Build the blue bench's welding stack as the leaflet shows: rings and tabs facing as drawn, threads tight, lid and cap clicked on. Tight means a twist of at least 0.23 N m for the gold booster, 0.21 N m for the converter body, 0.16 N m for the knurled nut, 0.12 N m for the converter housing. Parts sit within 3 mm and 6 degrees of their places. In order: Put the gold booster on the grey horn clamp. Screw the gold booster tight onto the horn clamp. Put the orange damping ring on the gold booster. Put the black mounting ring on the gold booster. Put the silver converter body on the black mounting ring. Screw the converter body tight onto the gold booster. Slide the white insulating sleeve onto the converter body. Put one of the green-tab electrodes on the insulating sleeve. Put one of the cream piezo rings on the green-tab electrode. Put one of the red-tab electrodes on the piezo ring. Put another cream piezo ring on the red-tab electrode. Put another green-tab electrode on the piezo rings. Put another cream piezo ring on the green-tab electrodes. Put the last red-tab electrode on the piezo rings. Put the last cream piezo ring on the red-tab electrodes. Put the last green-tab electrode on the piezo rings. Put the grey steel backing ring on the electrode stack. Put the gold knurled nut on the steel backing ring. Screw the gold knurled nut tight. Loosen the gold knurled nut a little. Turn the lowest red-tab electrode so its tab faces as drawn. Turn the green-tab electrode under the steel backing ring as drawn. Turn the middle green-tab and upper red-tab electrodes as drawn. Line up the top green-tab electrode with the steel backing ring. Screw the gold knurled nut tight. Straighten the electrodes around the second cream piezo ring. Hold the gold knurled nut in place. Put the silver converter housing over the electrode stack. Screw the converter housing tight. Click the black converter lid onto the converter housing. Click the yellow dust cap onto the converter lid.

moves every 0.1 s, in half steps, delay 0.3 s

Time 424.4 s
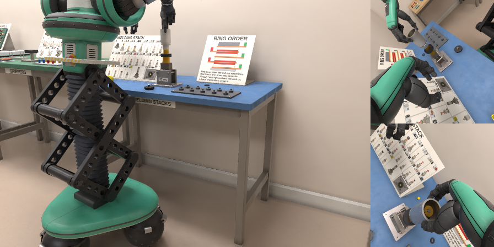C517 R476496669500600500506500600047t514510624i524572625m506573625r490542556l478542551e511436568 L422498706500600500420500561036t515479624i524427626m506428625r490460566l479461560e334480693

R503500498499608498500
R503500498499610498500e430466582
R501500497499610498500
R501498497499610498500e448508583
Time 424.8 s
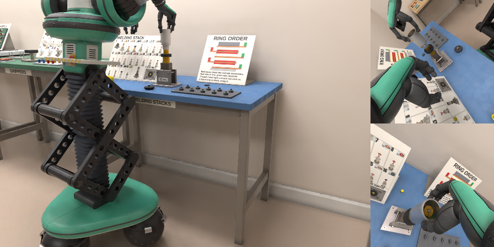C517 R477496669499600501578500563047t515510624i524572625m506573625r490542556l478542551e498422581 L422498706500600500420500561036t515479624i524427626m506428625r490460566l479461560e334480693

R499500498497608499500e472536579
R499500498498588501500t501508500i499497500m500497499
R499500498498548501500t501501500i500499500m500499500
R497500499498516501500t501499500i500501500m500501500
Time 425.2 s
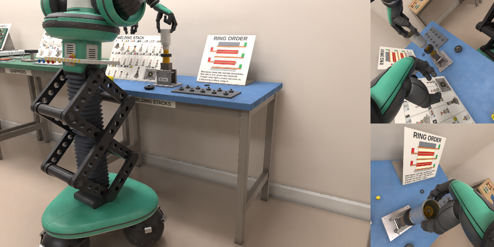C517 R478496668500600502600500490047t514510624i524572625m506572625r490542556l478542551e488423597 L422498706500600500420500561036t515479624i524427626m506428625r490460566l479461560e334480693

Rt501498500i500502500m500501500
Rt501498500i500503500m500502500
Rt501497500i500503500m500502500
Rt500495500i500510500m500511500r500498502l500499501
